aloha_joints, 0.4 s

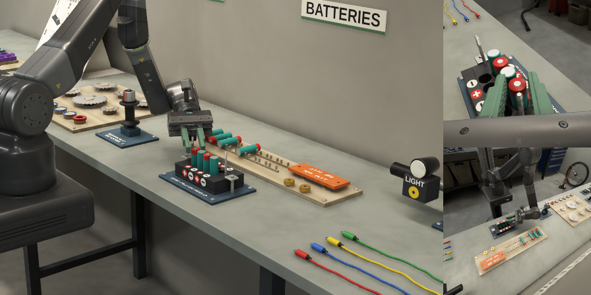R joints -16 62 91 -43 90 -18, 470 -86 87, -44 -83 -33, -88 47 0, 25. Torso joints 503. Camera -532 -1463 693, 58 74 -34, 79 -62 1
[-0.287, 1.090, 1.587, -0.743, 1.569, -0.322, 0.23, 0.503]

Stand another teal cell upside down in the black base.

[-0.281, 1.052, 1.586, -0.729, 1.572, -0.325, 0.22, 0.503]
